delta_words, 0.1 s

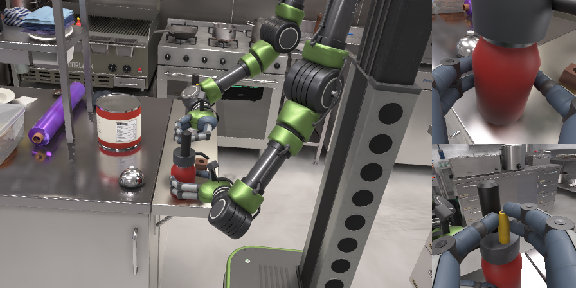R -38 488 921, -36 3 -93, -93 -3 36, 5, tips 0 -13 144, 12 8 146, -12 11 146. L -31 597 894, -72 17 67, 68 0 73, 57, tips 0 38 145, 12 -36 146, -12 -37 146. Base. Camera 652, 4 48 88, 100 -9 0

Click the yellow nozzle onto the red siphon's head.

R up 1 tipaway 0 close 5t500528484i500477488m500476488 L down 2 away 1 tipaway 0 close 15t500474494i500522495m500522495 B500500500
